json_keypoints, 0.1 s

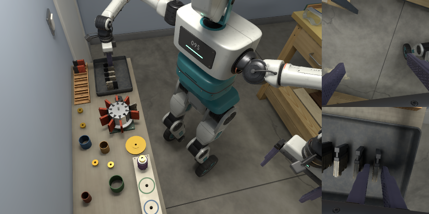R 342 -413 911, 0 0 -100, -42 -91 0, 24. L 275 549 1127, 0 0 -100, 0 -100 0, 128. Base. Camera 739 494 1812, -39 -45 -80, -79 62 4
{"right": {"points": [341.5, -412.5, 1031.3, 350.9, -392.9, 911.3, 332.5, -432.6, 911.3]}, "left": {"points": [275.1, 548.9, 1247.3, 275.1, 474.9, 1127.2, 275.2, 622.9, 1127.3]}, "base": [0.0, 0.0, 0.000]}

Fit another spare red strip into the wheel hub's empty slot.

{"right": {"points": [341.4, -412.5, 1035.3, 350.9, -393.0, 915.3, 332.4, -432.6, 915.3]}, "left": {"points": [275.1, 548.9, 1247.3, 275.2, 475.0, 1127.2, 275.2, 623.0, 1127.3]}, "base": [0.1, 0.0, 0.000]}
